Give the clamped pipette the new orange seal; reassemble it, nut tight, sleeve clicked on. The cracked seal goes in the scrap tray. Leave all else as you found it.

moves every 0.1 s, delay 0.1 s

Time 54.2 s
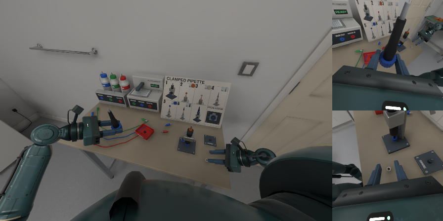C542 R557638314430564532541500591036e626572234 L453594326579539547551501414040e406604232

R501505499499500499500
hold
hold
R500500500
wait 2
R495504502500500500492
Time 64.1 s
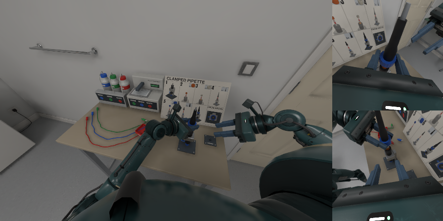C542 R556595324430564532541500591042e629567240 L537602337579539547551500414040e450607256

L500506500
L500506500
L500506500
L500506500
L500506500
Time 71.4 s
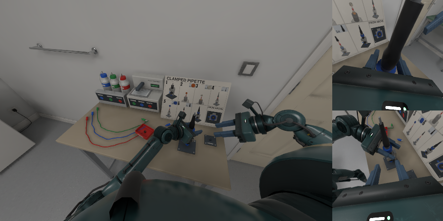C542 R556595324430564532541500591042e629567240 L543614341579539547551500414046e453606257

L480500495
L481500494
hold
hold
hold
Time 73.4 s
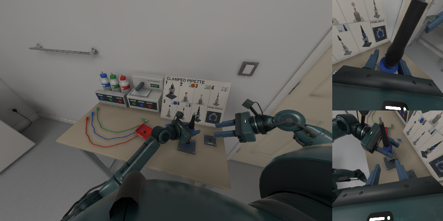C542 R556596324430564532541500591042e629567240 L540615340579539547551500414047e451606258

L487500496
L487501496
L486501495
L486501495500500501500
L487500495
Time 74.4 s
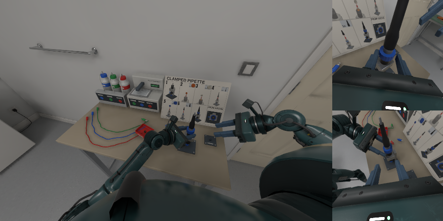C542 R556595324430564532541500591042e630567240 L535615335579539547551500414047e445609252

L512500505
L513500505
L512499505
L512500504
L512500504
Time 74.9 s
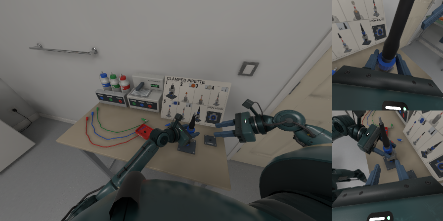C542 R556596324430564532541500591042e630567240 L540615338579539547551500414047e449608255

L512500504
L509499503500499500500
L493498498500494500500e497505492
L478496492500490500500e488511481
L478497492500492500460
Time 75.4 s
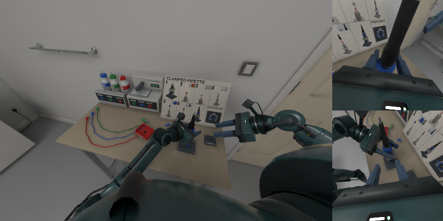C543 R556596324430564532541500591042e629567240 L539614338575539553557500418046e450609253

L489498497500496500460
L499501501500499500460
L500501501500500500490
L500501501500500500490
L500501501500500500490
hold
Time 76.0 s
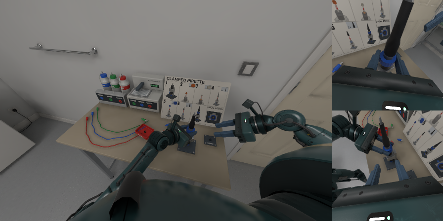C542 R556596324430564532541500591042e629567240 L536614337574539555560500420040e449610251

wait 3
L501501500500504500500e499498504
L501501500500509500500e497497507
L501501499500511500500
L501501499500511501500
L500501499500511501500
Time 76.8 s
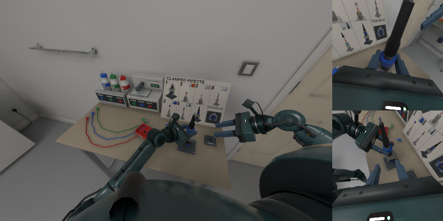C542 R556596324430564532541500591042e629567240 L537613337580539547551499414039e448609253

L500501499500512501500
L500501499501512501500
L500501499501511501500
L500501499500509501500
L500500500500499500500
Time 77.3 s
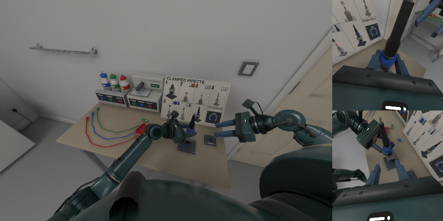C542 R556595324430564532541500591042e629567240 L537613336586538533535499407039e444605260

hold
hold
hold
hold
L500500500500499500513
hold
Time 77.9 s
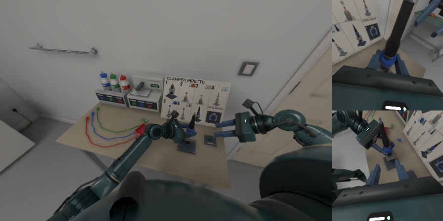C542 R556595324430564532541500591042e629567240 L537613336586538533536499407039e444605260

hold
hold
L499500500500499500518
L492497497
L484493494
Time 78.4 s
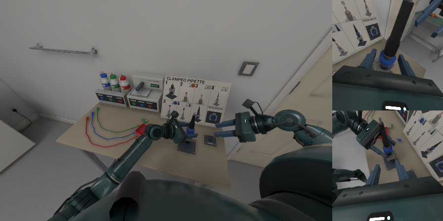C542 R556595324430564532541500591042e629567240 L537613336586538534537499407066e444605260

L479491492
L478489491
L478486486
L479482480
L479478474
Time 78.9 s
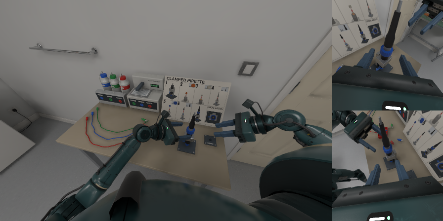C542 R556595324430564532541500591042e629567240 L525606329585539535538499407070e434607254

L479475470
L482478473
L487483480
L493491489
L498496496
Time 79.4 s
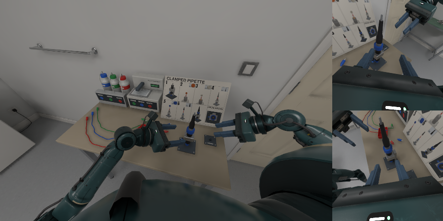C542 R556595324430564532541500591042e629567240 L516596317585539535538500407070e426608247

hold
hold
hold
hold
hold
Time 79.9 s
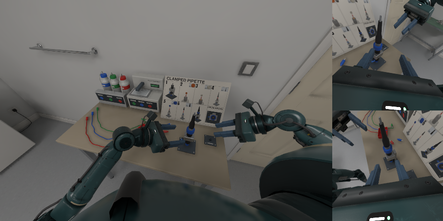C542 R556595324430564532541500591042e629567240 L516596317586539535538499407070e426608247

hold
hold
hold
hold
hold
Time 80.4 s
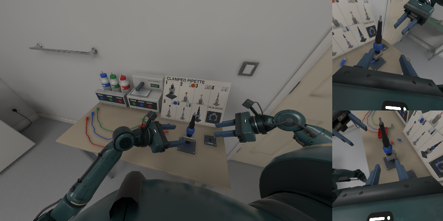C542 R556595324430564532541500591042e629567240 L516596317586539535538499407070e426608247

done
